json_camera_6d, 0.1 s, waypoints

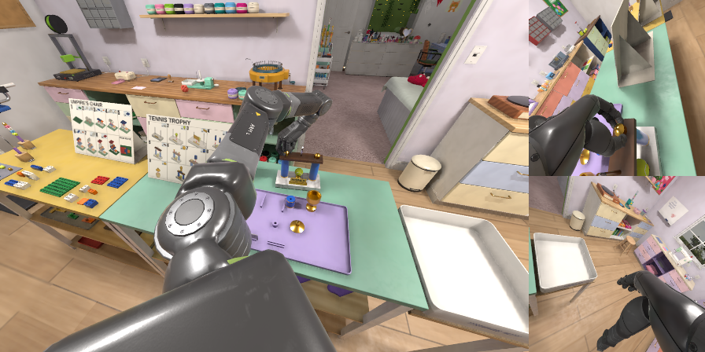R 508 227 92, 1 74 68, 91 -29 30, 96, tips 15 -12 123, 21 106 124, 4 106 125, -13 107 122, -28 104 102. L 94 -105 776, 1 73 68, 95 -22 22, 17, tips 16 -30 124, 24 -63 125, 6 -63 125, -10 -40 65, -21 -39 59. Base. Head 66 42. Camera 617, -1 -73 -68
{"right": {"position": [0.508, 0.227, 0.092], "rotation": [-0.412, -0.614, 0.674, 0.911, -0.287, 0.295], "gripper": 0.096, "thumb": [0.015, -0.012, 0.123], "index": [0.021, 0.106, 0.124], "middle": [0.004, 0.106, 0.125], "ring": [-0.013, 0.107, 0.122], "little": [-0.028, 0.104, 0.102]}, "left": {"position": [0.094, -0.105, 0.776], "rotation": [-0.315, -0.642, 0.700, 0.949, -0.222, 0.223], "gripper": 0.017, "thumb": [0.016, -0.030, 0.124], "index": [0.024, -0.063, 0.125], "middle": [0.006, -0.063, 0.125], "ring": [-0.010, -0.040, 0.065], "little": [-0.021, -0.039, 0.059]}, "base": [0.000, 0.000, 0.000], "head": [1.147, 0.738]}

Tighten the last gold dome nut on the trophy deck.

{"right": {"position": [0.507, 0.228, 0.091], "rotation": [-0.411, -0.615, 0.673, 0.911, -0.287, 0.295], "gripper": 0.096, "thumb": [0.015, -0.012, 0.123], "index": [0.021, 0.106, 0.124], "middle": [0.004, 0.106, 0.125], "ring": [-0.013, 0.107, 0.122], "little": [-0.028, 0.104, 0.102]}, "left": {"position": [0.094, -0.107, 0.776], "rotation": [-0.014, -0.678, 0.735, 1.000, -0.018, 0.003], "gripper": 0.002, "thumb": [0.018, -0.055, 0.116], "index": [0.022, -0.052, 0.121], "middle": [0.006, -0.052, 0.121], "ring": [-0.010, -0.040, 0.063], "little": [-0.020, -0.039, 0.056]}, "base": [0.000, 0.000, 0.000], "head": [1.146, 0.738]}
